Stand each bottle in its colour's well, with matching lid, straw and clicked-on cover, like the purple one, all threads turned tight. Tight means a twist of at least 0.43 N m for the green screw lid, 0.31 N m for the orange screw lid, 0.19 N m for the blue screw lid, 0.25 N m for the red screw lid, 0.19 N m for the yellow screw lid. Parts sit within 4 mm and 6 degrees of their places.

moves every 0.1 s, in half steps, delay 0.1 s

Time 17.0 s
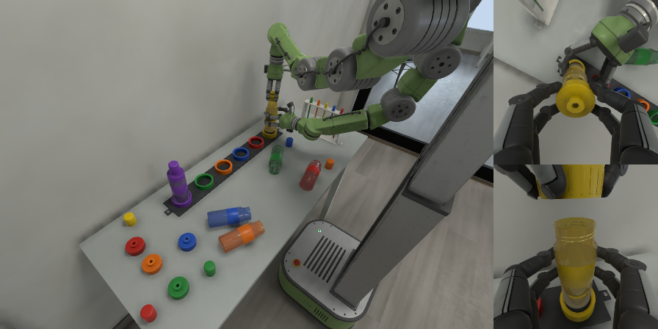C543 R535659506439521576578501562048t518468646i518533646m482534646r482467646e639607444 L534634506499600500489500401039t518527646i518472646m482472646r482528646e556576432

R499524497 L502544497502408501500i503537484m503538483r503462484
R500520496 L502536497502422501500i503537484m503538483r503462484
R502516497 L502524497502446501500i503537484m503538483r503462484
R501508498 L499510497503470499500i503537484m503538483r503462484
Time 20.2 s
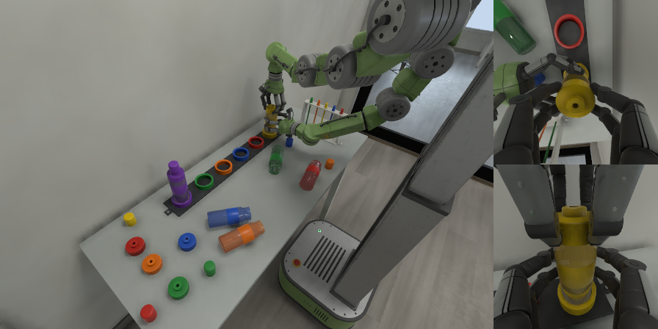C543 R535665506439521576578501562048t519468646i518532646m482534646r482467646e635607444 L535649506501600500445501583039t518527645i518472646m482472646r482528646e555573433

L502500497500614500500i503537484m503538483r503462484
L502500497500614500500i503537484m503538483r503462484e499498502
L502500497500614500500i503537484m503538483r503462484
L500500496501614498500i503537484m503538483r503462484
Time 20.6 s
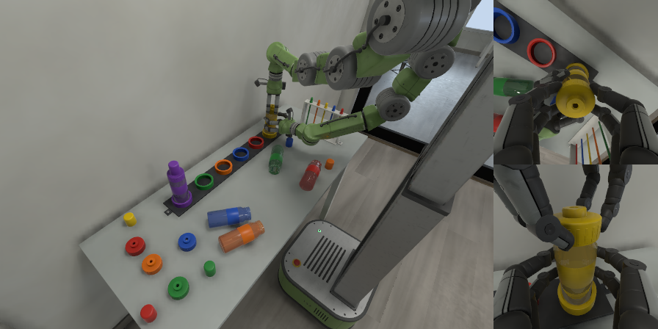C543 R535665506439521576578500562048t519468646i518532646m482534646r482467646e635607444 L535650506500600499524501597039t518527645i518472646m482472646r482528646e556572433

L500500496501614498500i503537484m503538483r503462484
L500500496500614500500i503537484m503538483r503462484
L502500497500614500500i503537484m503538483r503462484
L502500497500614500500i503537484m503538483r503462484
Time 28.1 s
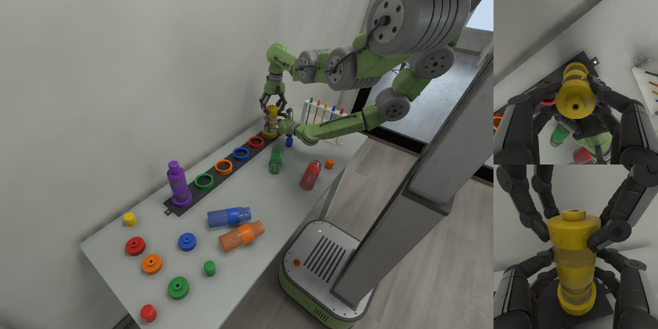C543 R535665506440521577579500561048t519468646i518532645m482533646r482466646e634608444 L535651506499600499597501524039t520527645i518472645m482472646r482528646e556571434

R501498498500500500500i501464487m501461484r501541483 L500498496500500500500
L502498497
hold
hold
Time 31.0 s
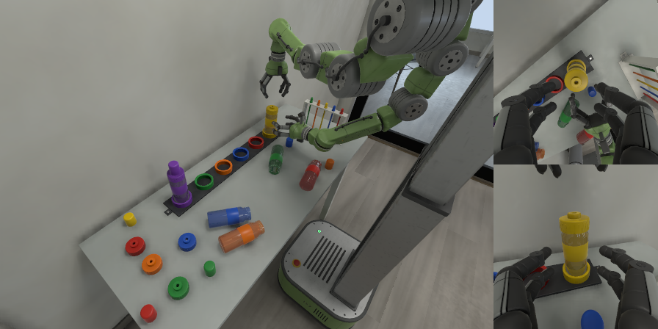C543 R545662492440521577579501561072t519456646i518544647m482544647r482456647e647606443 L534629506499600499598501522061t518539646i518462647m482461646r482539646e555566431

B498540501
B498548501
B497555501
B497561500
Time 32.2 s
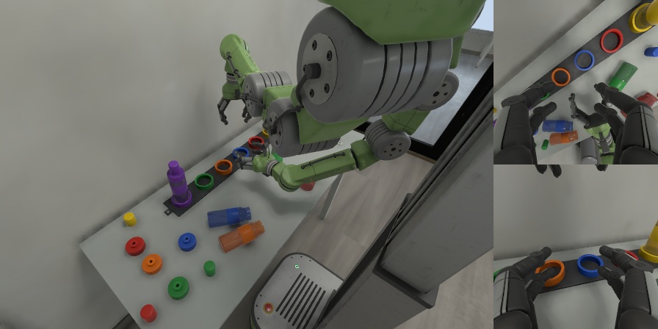C543 R501662436440521577579500562072t519456646i518544647m482544647r482456647e604606388 L490629449499600499597501522061t518539646i518462647m482461646r482539646e513566376

B498535500
B499525501
B500515500
hold
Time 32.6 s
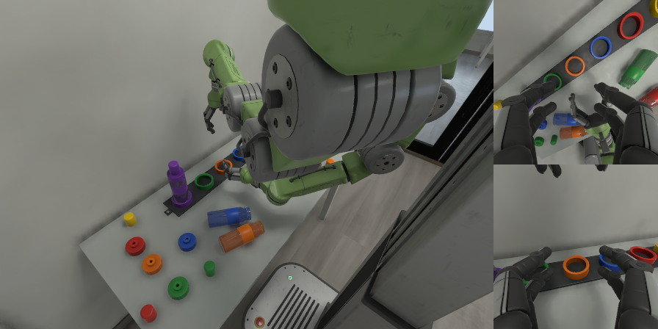C543 R491661423440521577579500562072t519456646i518544647m482544647r482456647e594606376 L480629436500600499597500522061t518539646i518462647m482461646r482539646e503566364

hold
hold
hold
hold
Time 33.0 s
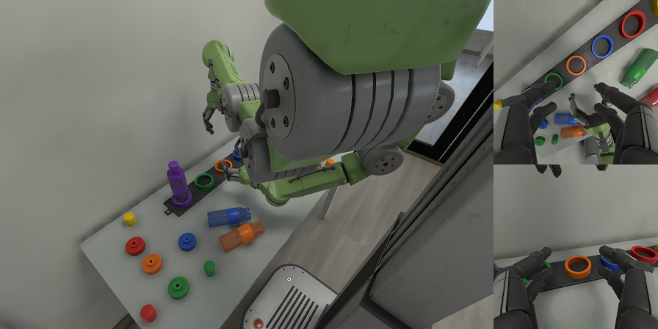C543 R491662423440521577579501562072t519456646i518544647m482544647r482456647e593606375 L480629436499600499597501522061t518539646i518462647m482461646r482539646e502566363

hold
R497498501 L496502479500488500500
R500500509 L493510464500474500500
R502500522 L489520437500454500500
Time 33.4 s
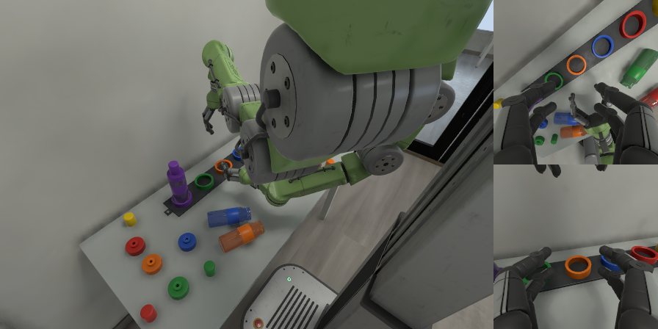C543 R491662423440521577579500562072t519456646i518544647m482544647r482456647e593606375 L480629435499600499597501525061t518539646i518462647m482461646r482539646e502567362

R501498530 L483526415502438501500
R501496539 L478532399502428501500
R503498548 L477532393500424500500
R508498552 L476534391500422500500
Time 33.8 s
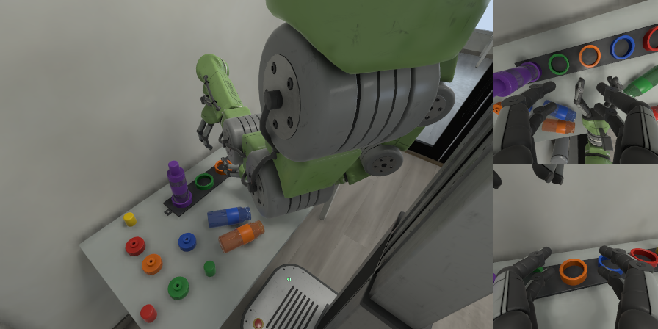C543 R491662430439521577579501562072t519456646i518544647m482544647r482456647e593606374 L476634420499600500579500562061t518539646i518462647m482461646r482539646e503578347

R515498556 L476534395499420502500
R523498554 L475536397497420501500
R531500551 L470534397498422499500
R539500545 L467536399498424499500
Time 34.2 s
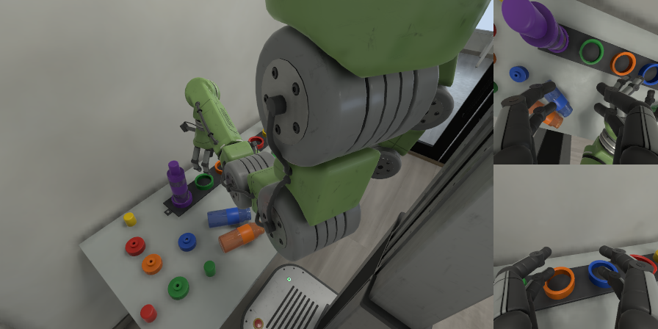C543 R493661441439521577579500562072t519456646i518544647m482544647r482456647e593607371 L471641398499600500532500595061t518539646i518462647m482461646r482539646e505589329

R544498540 L462536399500422500500
R549498532 L458536403499422502500
R553498525 L454538406497422501500
R558500519 L447538409497424501500
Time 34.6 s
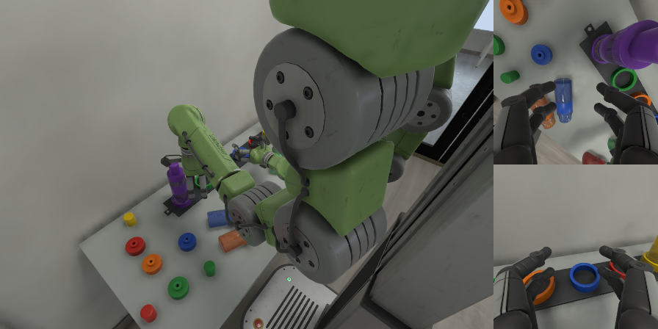C543 R502661450439521577578501562072t519456646i518544647m482544647r482456647e595607367 L463649377500600500477499597061t518539646i518462647m482461646r482539646e509595315

R558498516 L445538410499424502500
R559498510 L441536412499422502500
R561498506502500501500 L437536415500422500500
R561500502 L434536418499424502500
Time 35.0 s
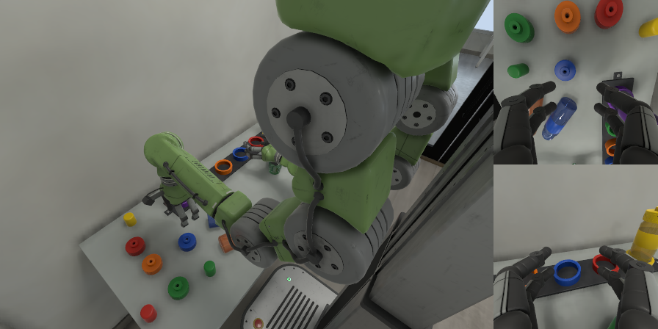C543 R514661454439521577579500562072t519456646i518544647m482544647r482456647e598606360 L451657358500600500428500569061t518539646i518462647m482461646r482539646e510599308

R556500499 L433536419499424502500
R547500498 L433534422499424502500
R538498498 L438532427499430502500
R527500497 L453526444499446502500
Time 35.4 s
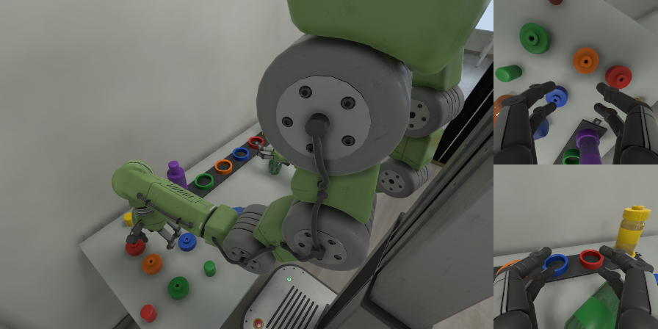C543 R524662454439521577578500562072t519456646i518544647m482544647r482456647e598605353 L439664343500600500404500527061t518539646i518462647m482461646r482539646e506601306

R515500497500500500500 L469516465499464502500
R507498499 L486506483499482502500
R504498500 L496500495
hold
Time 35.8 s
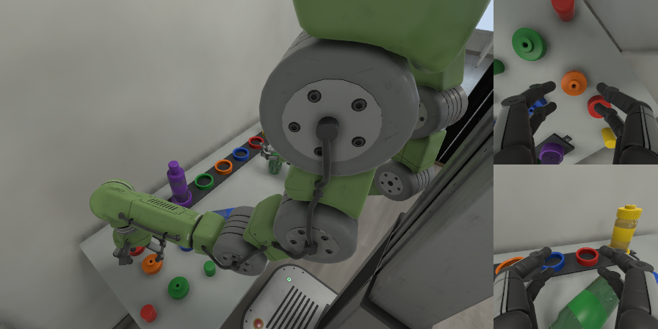C543 R529662453439521577578500562072t519456646i518544647m482544647r482456647e597604350 L429669333500600500400500491061t518539646i518462647m482461646r482539646e502601306

hold
hold
hold
R502498501
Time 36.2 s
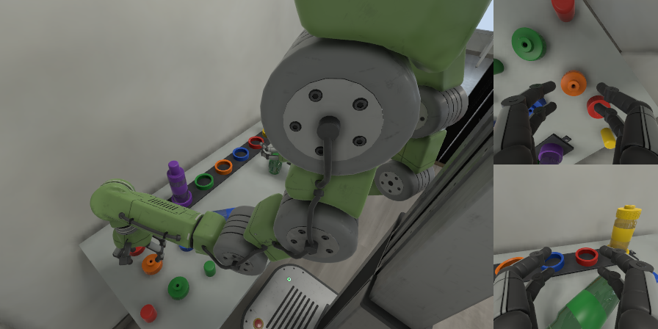C543 R529662453439521577578500562072t519456646i518544647m482544647r482456647e597604350 L429669333500600500400500491061t518539646i518462647m482461646r482539646e502601306

R503498502 L502498501
hold
hold
hold
L506514501
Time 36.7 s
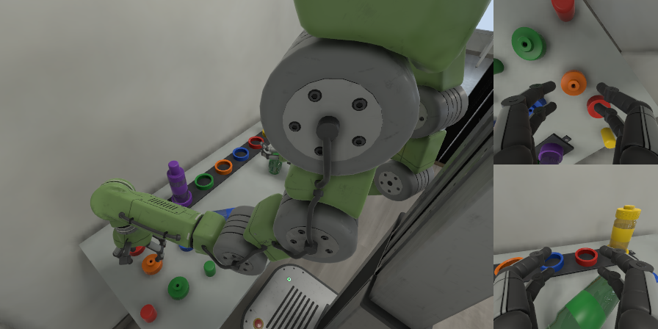C543 R529661454439521577578500562072t519456646i518544647m482544647r482456647e597604350 L429669333500600500400500491061t518539646i518462647m482461646r482539646e502601306

L511534501
L511556501501500498500
L506566501
L503558499
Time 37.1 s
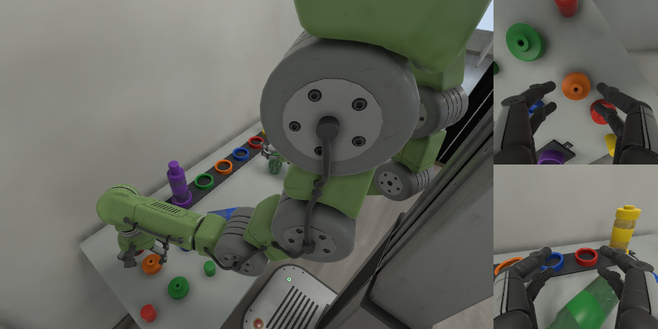C543 R529661454439521577578500562072t519456646i518544647m482544647r482456647e597604350 L431674333500600500400500491061t518539646i518462647m482461646r482539646e502602306

L501538498
L501516498
hold
L503500499
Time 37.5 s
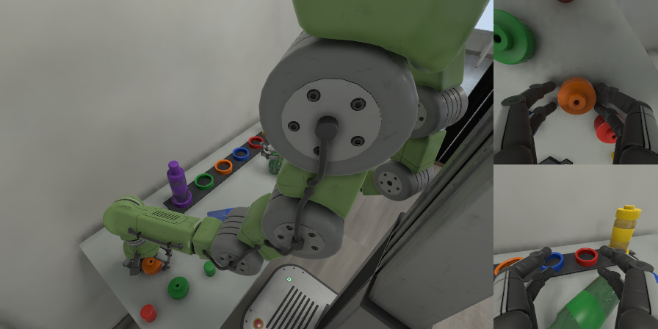C543 R529662454439521577578500562072t519456646i518544647m482544647r482456647e597604350 L431685333501600500400501491061t518539646i518462647m482461646r482539646e500603307

hold
hold
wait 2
R499498497499500502500t500501500 Li500501500r500499500
R492494489497498510500i500498500m500498500r500502500 L503500499t500494500i500506500m500506500r500494500
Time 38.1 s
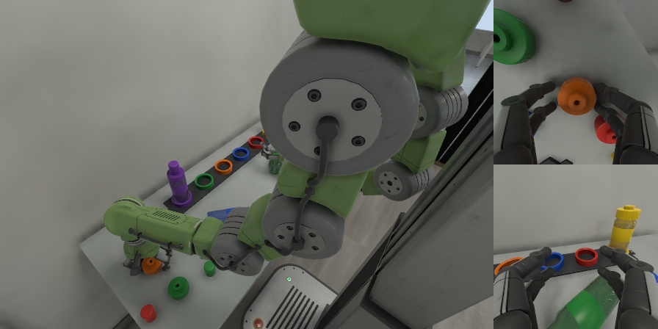C543 R529661454439521577578500562072t519456646i518544647m482544647r482456647e597604350 L431685333500600500400500491061t518539646i518462647m482461646r482539646e500603307

R482490479495496522500t500509500i500487499m500487499r500513499 L503502499t500488500i500512500m500512500r500488500
R467482461490494538500t500502500i500498500m500498500r500502500 Lt500488500i500512500m500512500r500488500
R454474447486492554500t500507499i500491499m500491499r500509499e523494524 Lt500499500i500502500m500501500r500499500e500502500
R450472438479492562500t500499500i500503500m500503500r500497500 Lt500493498i500512497m500511498r500489498
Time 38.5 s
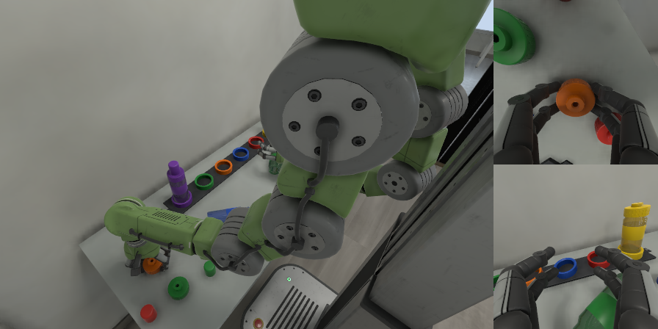C543 R523658448434512574574519564061t519461646i518538646m482538647r482463647e599604351 L431685333500600500400500491044t518529647i518470647m482470646r482530647e500603307

R452472434477494563500r500497500 L500496500t500482494i500528490m500527491r500474491
R454472434473496561500 L500488500t500472489i500540482m500539483r500461483
R459474434467498559500 L500474500i500538483
R462476433462500557500 L497454494m500535485
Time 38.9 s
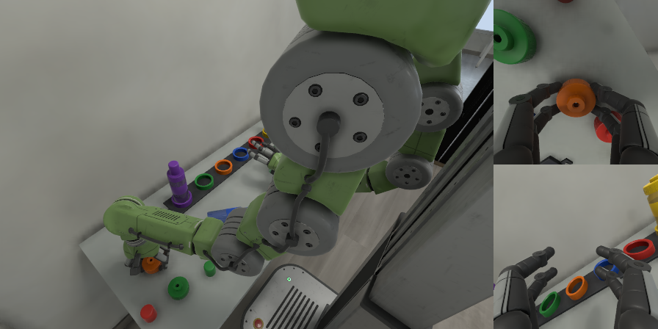C543 R513652434430494571554560559062t519461646i518539646m482539646r482461646e606603360 L431684334500600500400500491039t519528645i518473646m482473645r482528646e501603307

R463478431456502551500 L491440483
R465482428450504545500 L470452463
R467486424446506539500 L454476443
R467492420443508532500 L445490435
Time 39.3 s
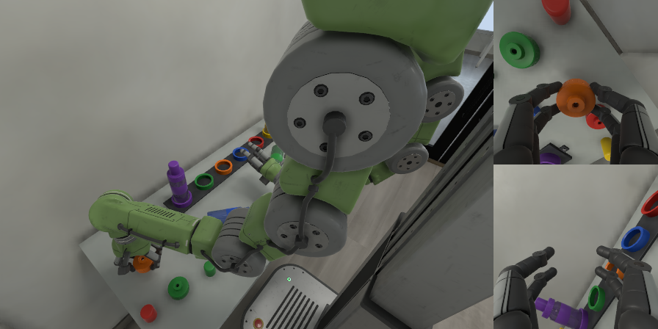C543 R506648422433492574530588536063t519461646i518540646m482539646r482460646e608604374 L428674330500600500400500491039t519527645i518473646m482473646r482528646e501602306

R467494415438508525500 L451496441
R470496410435508514500 L465498456
R476498407433508506500 L480498470
R482500401433508497500 L493498484
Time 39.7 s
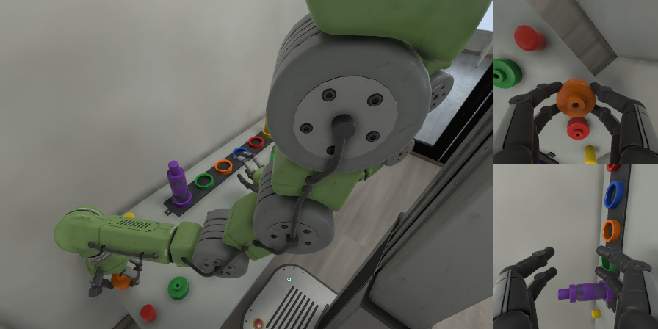C543 R499648402439519577514598487063t519461646i518540646m482539646r482460646e602604382 L417673317501600501400501491039t519527645i518473646m482473646r482528646e493600304

R486504396432506490500 L500498496
R490512394436502483500
R496518392439500478500
R502526394443498471500
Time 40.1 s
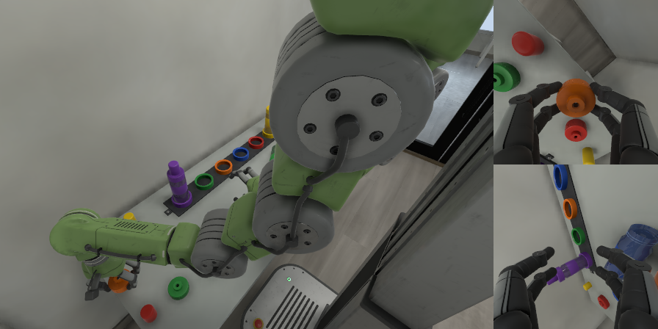C543 R497652379445557561520580444063t519461646i518540646m482540646r482460646e596604382 L416673316500600500400500491039t519527645i518473646m482473646r482528646e492600304

R508532399447496468500
R513538407454496468500
R515540415460494469500
R514534437468494475500
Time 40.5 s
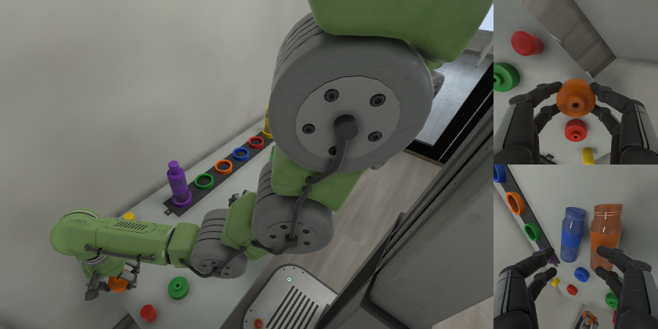C543 R499660357460585535537549421063t519461646i518540646m482540646r482460646e590604378 L416674316500600500400500491039t519527645i518473646m482473646r482528646e492600304

R511524460477496483500
R504512484
hold
R501498503
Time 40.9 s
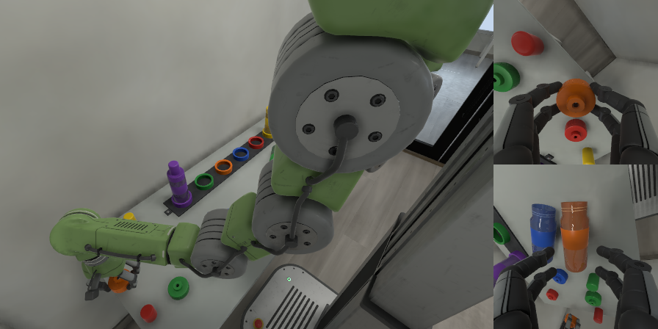C543 R501665349469592522544534417063t519461646i518540646m482540646r482460646e586605376 L416674316500600500400500491039t519527645i518473646m482473646r482528646e492600304

R502498501500500500500
hold
R502502501
R497514505
R492530510
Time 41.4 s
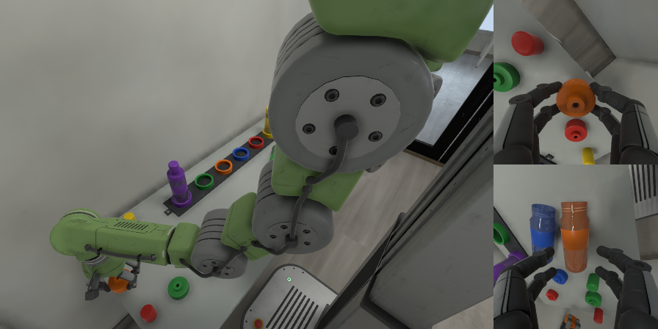C543 R501666349469593522544534417063t519461646i518540646m482540646r482460646e586605376 L416674316500600500400500491039t519527645i518473646m482473646r482528646e492600304

R489552517500502500500
R490568522
R492558518
R498536512
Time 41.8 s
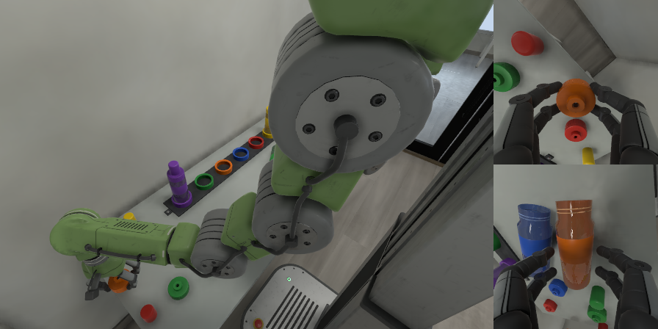C543 R498677353470593522543534417063t519461646i518540646m482540646r482460646e584606375 L416674316500600500400500491039t519527645i518473646m482473646r482528646e492600304

R499514506 Li501537483m501536484r501463483
hold
hold
R503500499
Rt500503500i500497500m500497500r500503500 Li501537483m501536484r501463483
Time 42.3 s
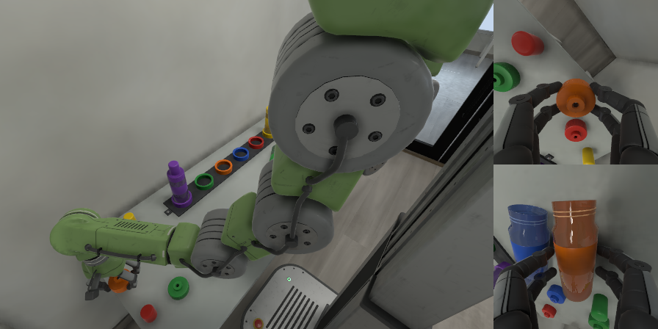C543 R498680354470593522543534417063t519461646i518540646m482540646r482460646e584606375 L416673316500600500400500491039t519527645i518473646m482473645r482528646e492600304

Rt500508500i500492500m500492500r500508500 Li501537483m501536484r501463483
R502502501t500501500i500498500m500498500r500502500 Li501537483m501536484r501463483
Rt500508498i500488498m500488498r500512498 Li501537483m501536484r501463483
Rt500519495i500473493m500473493r500527493 Li501537483m501536484r501463483
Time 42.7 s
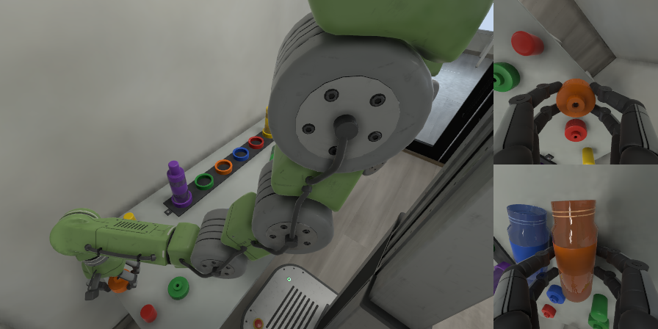C543 R498681354469593522543534417055t519465647i518536646m482536647r482464647e584606375 L416674316500600500400500491039t519527645i518473646m482473645r482528646e492600304

Rt500529491i500460485m500460485r500540485 Li501537483m501536484r501463483
R503496499t500528491i500460485m500460485r500541485 Li501537483m501536484r501463483
R503482499 Li501537483m501536484r501463483
R502462501 Li501537483m501536484r501463483
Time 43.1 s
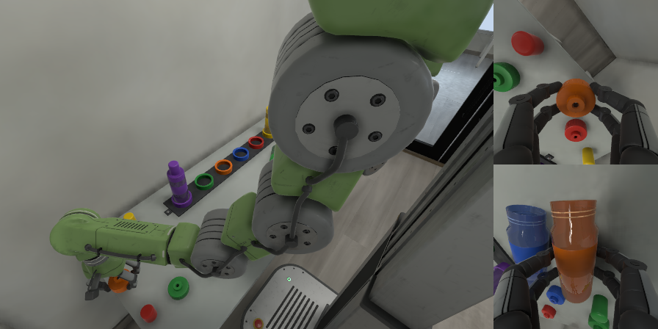C543 R498681354469593522543534417050t519467646i518533646m482533646r482467646e584606375 L416674316500600500400500491039t519527645i518473646m482473645r482528646e492600304

R498432503r500539485 Li501537483m501536484r501463483
R490410510 Li501537483m502536484r501463483
R468416528 Li502537483m502536484r502463483
R451438544500500500500 Li502537483m502536484r502463483
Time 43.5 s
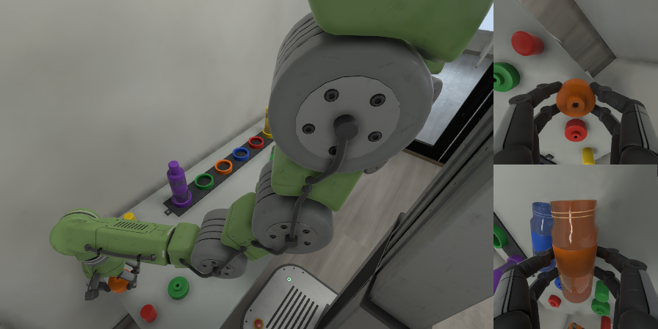C543 R497671354469593522543534416049t519467646i518533646m482533646r482467646e585605375 L416674316500600500400500491039t519527645i518473646m482473645r482528646e492600304

R451466544 Li502537483m502536484r502463483
R462486532 Li502537483m502536484r502463483
R481496517 Li502537483m502536484r502463483
Li502537483m502536484r502463483
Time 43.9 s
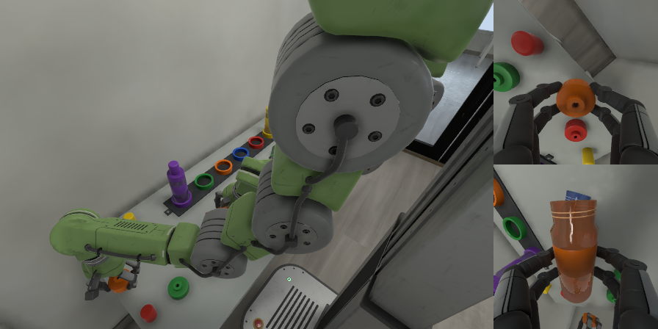C543 R488660362470593521543533416049t519467646i518533646m482533646r482467646e580604373 L416674316500600500400500491039t519527645i518473646m482473645r482528646e492600304

Li502537483m502536484r502463483
Li502537483m502536484r502463483
Lt499475491i502537484m502536484r502463483
Li502537484m502536484r502463483
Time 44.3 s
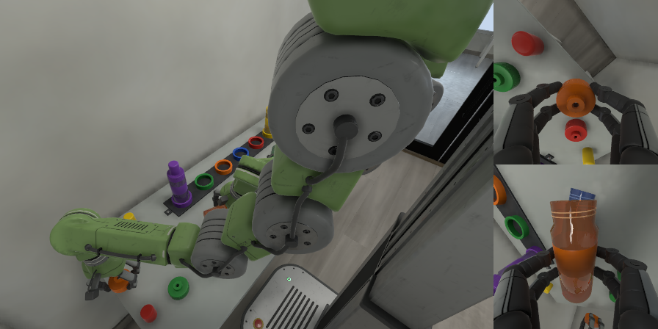C543 R486660363469593522543534416049t519467646i518533646m482533646r482467646e579604373 L416673316500600500400500491039t519527645i518473646m482473645r482528646e492600304

Li502537483m502536484r502463483 B501496500
Li502537483m502536484r502463483 B502484500
R503498502 Li502537483m502536484r502463483 B505468500
Li502537484m502536484r502463483 B507455500
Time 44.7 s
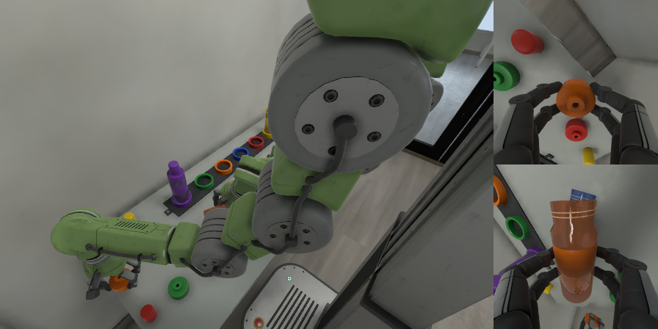C543 R487660365470593522543534417049t519467646i518533646m482533646r482467646e581604375 L417674317501600501400501491039t519527645i518473646m482473645r482528646e493600306

Li502537484m502536484r502463483 B508447499
Li502537484m502536484r502463483 B508446499
Li502537484m502536484r502463483 B507452500
Li502537484m502536484r502463483 B505465500
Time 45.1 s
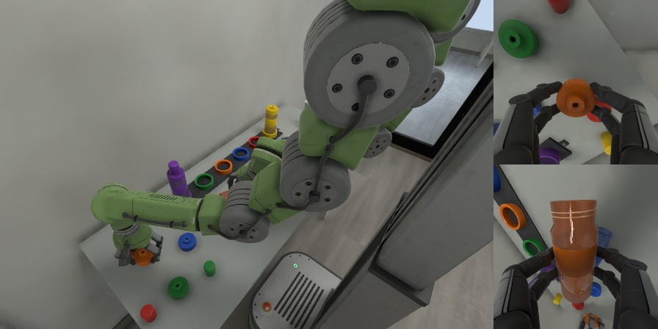C543 R499660384469593522543534416049t519467646i518533646m482533646r482467646e592604393 L429673337500600500400500491039t519527645i518473646m482473645r482528646e504600324

Li502537484m502536484r502463483 B502482500
Li502537484m502536484r502463483
Li502537484m502536484r502463483
Li502537484m502536484r502463483
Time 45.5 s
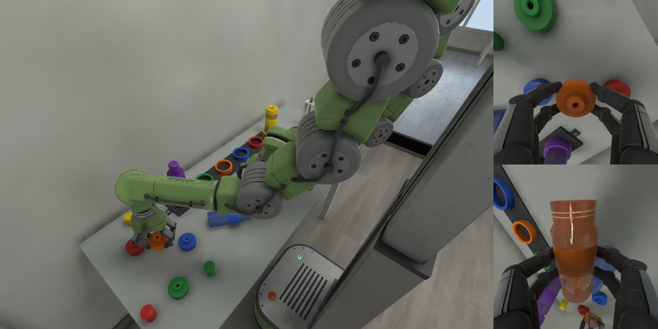C543 R504660393469593521543534416049t519467646i518533646m482533646r482467646e596604401 L434673345500600500400500491039t519527645i518473646m482473645r482528646e509600332

Li502537484m502536484r502463483
Li502537484m502536484r502463483
Li502537484m502536484r502463483
Li502537484m502536484r502463483
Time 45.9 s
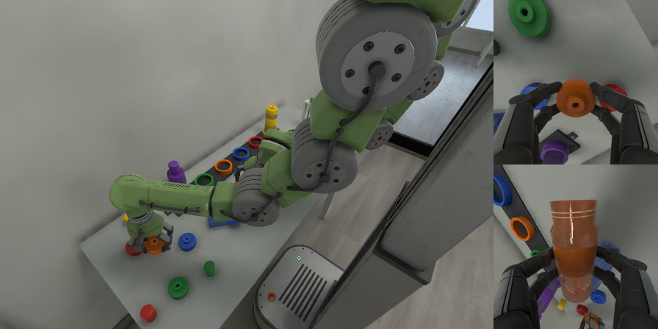C543 R503660390470593522543534417049t519467646i518533646m482533646r482467646e597604401 L433674343501600501400501491039t519527645i518473646m482473645r482528646e509600332

Li502537484m502536484r502463483
Li502537484m502536484r502463483
Li502537484m502536484r502463483
R502498501502498501500 L502494501i502537484m502536484r502463483
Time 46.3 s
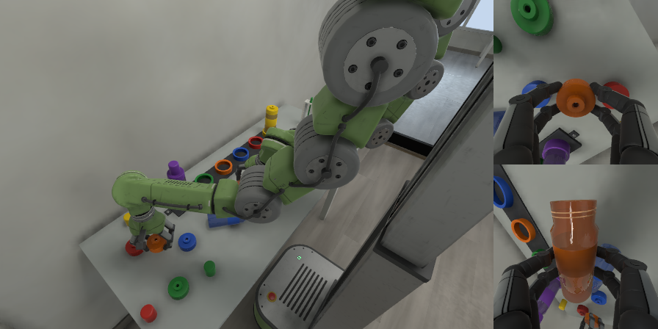C543 R504660392469593522543534416049t519467646i518533646m482533646r482467646e597604401 L434673344500600500400500491039t519527645i518473646m482473645r482528646e509600332

R502498508503494502500 L501480510500496500500i502537484m502536484r502463483
R501498514510486503500 L499462518500488500500i502537484m502536484r502463483
R499496522519474503500 L495434529500480500500i503537484m503536484r502463483
R497496530529464505500 L495412538500474500500i503537484m503536484r502463483
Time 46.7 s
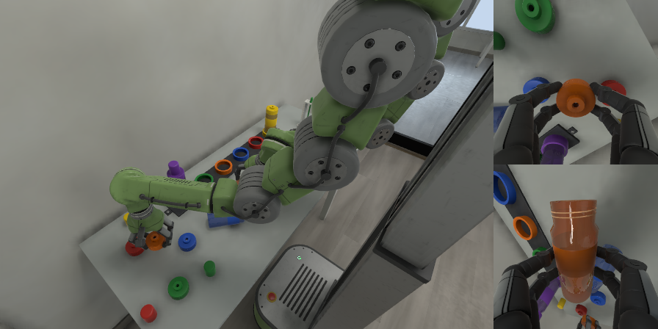C543 R503660393467592524547537420049t519467646i518533646m482533646r482467646e598604401 L433670346500600500401500487039t519527645i518473646m482473645r482528646e509600332

R495496538537458507500 L493400546500472500500i503537484m503536484r503463483
R495496543543454505500 L493398549500470500500i503537484m503536484r503463483
R495494545545454502500 L494398556500468500500i503537484m503536484r503463483
R494496547547454501500 L498402561498468499500i503537484m503536484r503463483
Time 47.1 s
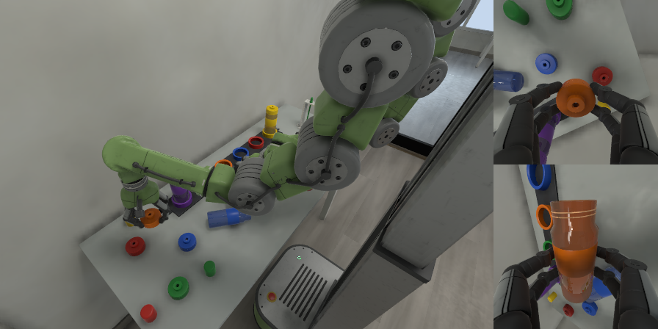C543 R501659401456583534565556448049t519467646i518533646m482533646r482467646e603605403 L432651355500600500405500468039t519527645i518473646m482473645r482528646e506596335

R494496547550456500500 L502408570499470497500i503537484m503536484r503463483
R495496545551460499500 L506418579501470498500i503537484m503536484r503463483
R494496544552462497500 L514438590500470500500i503537484m503536484r503463483
R494496544555464496500 L521458598500470500500i503537484m503536484r503463483
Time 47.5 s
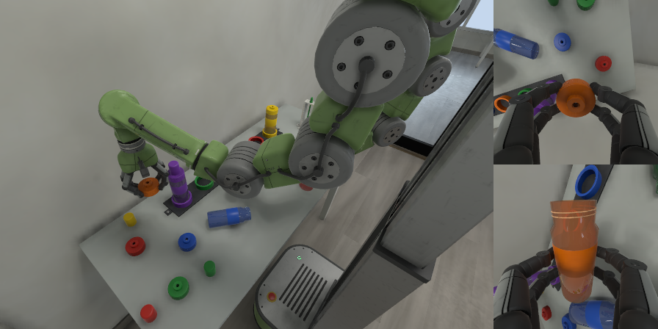C543 R499657411444569545575565493049t519467646i518533646m482533646r482467646e608605405 L432632369500600500415500447039t519527645i518473646m482473645r482528646e501589342

R495496545555466496500 L531478604501470498500i503537484m503536484r503463483
R493496546556470494500 L538490605501470498500i503537484m503536484r503463483
R489500544558472491500 L544498602500470500500i503537484m503536484r503463483
R482500540559474492500 L549500601502470501500i503537484m503536484r503463483
